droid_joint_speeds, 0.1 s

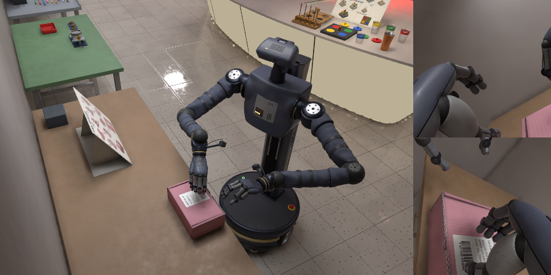R joints 65 18 -57 90 48 -61 19, 631 44 919, 20 18 -96, 72 64 27, 44, tips 15 14 124, 21 73 125, 4 73 125, -12 73 122, -27 74 110. L joints 68 62 -83 113 -35 -33 111, 641 191 975, 80 -29 -53, -50 18 -85, 63, tips 15 -8 125, 23 -85 125, 6 -86 125, -10 -40 66, -21 -39 60. Torso joints 597. Base. Camera 1397 707 2045, -59 -50 -64, -66 75 3

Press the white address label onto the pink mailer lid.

[-0.07, 0.51, 0.20, 0.56, 0.25, -0.18, -0.02, 0.57, 0.002, 0.012, -0.002, 0.000, 0.000, 0.000, 0.000, 0.000, 0.000, 0.000, 0.000, 0.000, 0.000, 0.000, 0.000, 0.00, 0.00, 0.00, 0.00, 0.00, 0.00, 0.00, 0.35, 0.000, 0.000, 0.000, 0.000, 0.000, 0.000, 0.000, 0.000, 0.000, 0.000, 0.000, 0.000, 0.000, 0.000, 0.000, 0.000, 0.000, 0.000, 0.00]
